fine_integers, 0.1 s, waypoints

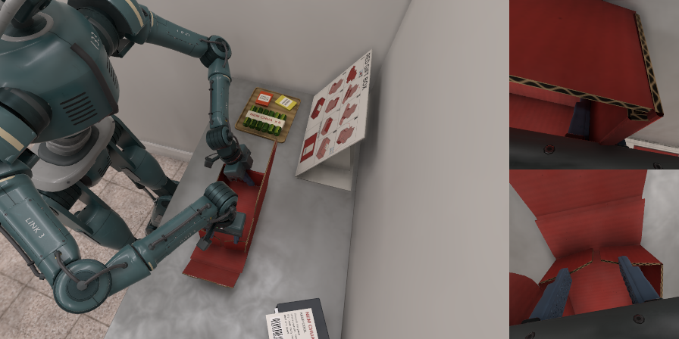R 458 -117 832, 1 0 -100, -100 -6 -1, 60. L 470 119 772, 49 2 -87, -5 100 -1, 10. Base. Camera 595 -441 1658, -12 56 -82, 96 27 5
45763,-11716,83220,-22807,21565,-98,6006,46973,11880,77234,-649,26268,73,1049,0,0,0

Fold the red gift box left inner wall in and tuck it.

45673,-11917,82920,-22838,21650,50,2006,47052,11835,75886,-658,26085,108,808,57,26,-7
